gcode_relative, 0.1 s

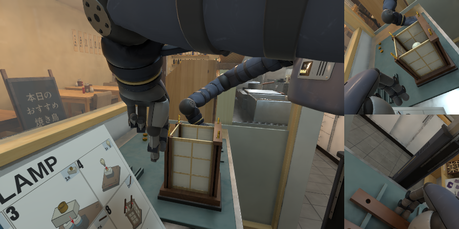R 346 -220 32, 0 0 -100, -98 22 0, 22, tips 15 28 124, 23 66 125, 6 66 125, -10 40 66, -21 39 59. L 521 230 244, 0 0 -100, 0 100 0, 20, tips 15 -29 124, 24 -65 125, 6 -64 125, -10 -40 66, -21 -39 60. Base. Camera 482 520 380, 4 -97 -24, -100 -5 2

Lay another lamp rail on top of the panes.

T1 G91 G1 X0.0 Y0.0 Z0.0 A0.0 B0.0 C0.0 S4.7
T1 M100 (thumb) 0.0 1.1 0.0
T1 M100 (index) 0.0 -1.5 0.0
T1 M100 (middle) 0.0 -1.0 0.0
T2 G91 G1 X0.0 Y0.0 Z0.0 A0.0 B0.0 C0.0 S20.4
